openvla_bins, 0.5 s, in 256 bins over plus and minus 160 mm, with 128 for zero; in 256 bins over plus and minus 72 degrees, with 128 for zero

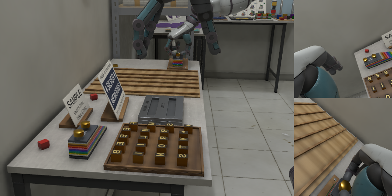R 149 -203 1614, 0 94 33, -99 4 -11, 8, tips 23 37 133, 26 76 135, 9 54 84. L 62 -100 648, 1 94 34, 100 -2 4, 119, tips 22 14 152, 30 -130 154, 6 -130 154. Base. Camera 415, 0 -94 -34

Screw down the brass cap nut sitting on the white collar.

130 129 128 128 186 148 0 128 128 128 128 128 128 128 129 126 128 128 128 128 128 128 255 128 128 128 128 128 128 128 128 128 128 128 128
